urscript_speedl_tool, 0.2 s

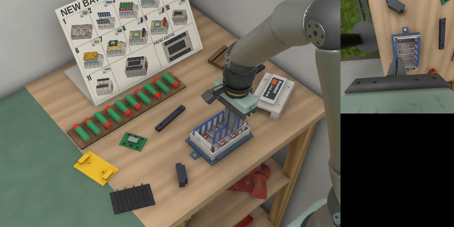R 154 954 802, -3 100 -3, -64 0 77, 3. Base. Camera 1065, 0 75 66, 100 0 0

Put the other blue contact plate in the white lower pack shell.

speedl(in_tool([-0.001, 0.001, 0.022, 0.00, 0.00, 0.00]), a=5)
rq_move(254)
set_base([0.000, 0.000, 0.00])
